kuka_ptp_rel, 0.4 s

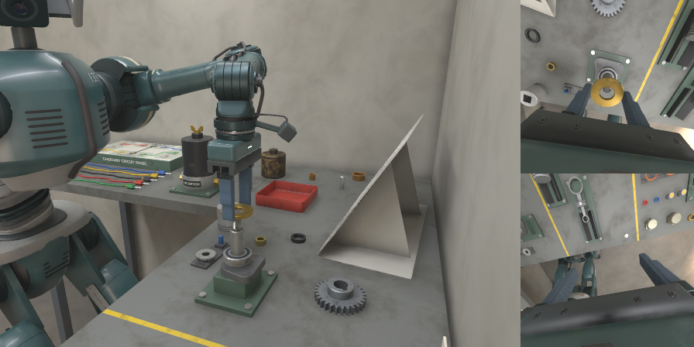R joints 3 122 20 109 -52 98 -153, 331 -368 348, 0 0 -100, 0 -100 0, 110. L joints 103 17 -98 91 103 -86 73, 451 20 168, -1 0 -100, 0 -100 0, 56. Torso joints 355. Base. Camera 709 -505 406, -36 88 -29, 93 38 -1

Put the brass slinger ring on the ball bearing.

L: PTP_REL {A1 -1.91, A2 -0.11, A3 -1.00, A4 0.47, A5 -1.86, A6 1.65, A7 0.52}
L: GRIP(46.2)
